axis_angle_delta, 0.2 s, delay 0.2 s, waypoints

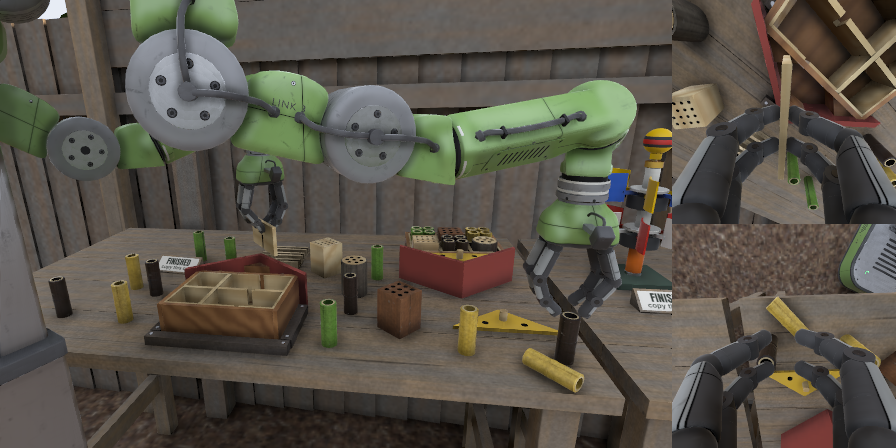R 421 -505 123, 0 0 -100, -40 92 0, 22, tips 18 -19 147, 18 19 146, -18 19 146, -18 -19 146. L 414 67 159, 2 5 -100, -89 45 1, 3, tips 18 9 146, 18 -9 147, -18 -10 146, -18 8 147. Base. Camera -198 -526 404, 80 53 -29, 55 -84 -2

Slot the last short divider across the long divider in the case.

right position: 0.1 0.0 -0.1; gripper: 2.2; thumb: 0.0 0.0 0.0; index: 0.0 0.0 0.0; middle: 0.0 0.0 0.0; ring: 0.0 0.0 0.0
left position: -7.2 -3.5 0.0; rotation: -0.06 0.01 -1.00 18.1; gripper: 0.0; thumb: 0.0 -0.9 -0.4; index: 0.0 1.5 -0.7; middle: 0.0 1.2 -0.5; ring: 0.0 -1.2 -0.6
base: -0.1 0.0 0.0
